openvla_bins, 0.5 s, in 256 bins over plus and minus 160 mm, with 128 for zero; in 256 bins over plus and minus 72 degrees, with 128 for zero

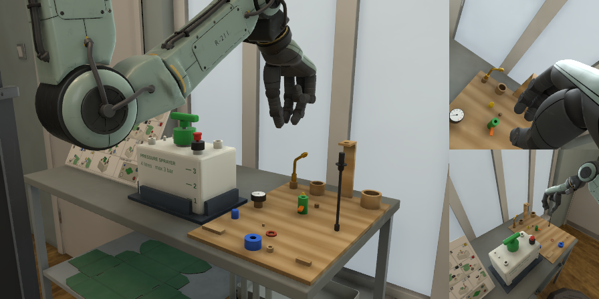R 126 -68 815, 3 96 28, 66 -23 71, 22, tips 19 36 149, 31 76 150, 8 76 150, -13 49 79. Base. Camera 385, -1 -97 -24

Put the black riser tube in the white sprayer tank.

209 163 105 130 129 126 47 128 128 128 128 128 128 128 128 128 128 128 128 128 128 128
